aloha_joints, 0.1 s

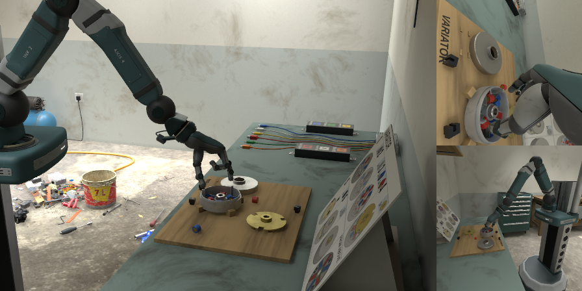R joints -1 29 118 -14 -39, 628 2 903, 28 -38 -88, 85 52 5, 45, tips 15 6 124, 15 88 125, 7 44 74. Torso joints 601. Base. Camera 773 -1189 1382, -11 95 -31, 99 12 0
[-0.020, 0.499, 2.062, -0.245, -0.688, 0.46, 0.015, 0.006, 0.124, 0.015, 0.088, 0.125, 0.007, 0.044, 0.074, 0.601, 0.000, 0.000, 0.000]

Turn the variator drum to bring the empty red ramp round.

[-0.029, 0.513, 2.107, -0.347, -0.876, 0.46, 0.015, 0.007, 0.125, 0.015, 0.087, 0.125, 0.007, 0.044, 0.074, 0.601, 0.000, 0.000, 0.000]
